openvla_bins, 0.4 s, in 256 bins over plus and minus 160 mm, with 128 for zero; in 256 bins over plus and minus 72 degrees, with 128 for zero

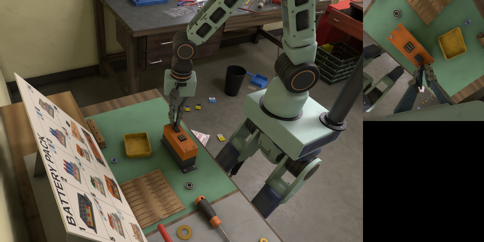R -21 -7 1025, -11 73 67, -99 -4 -11, 8. Base. Camera 795, 11 -74 -67

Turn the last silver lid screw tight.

128 128 128 119 191 185 0 128 128 128
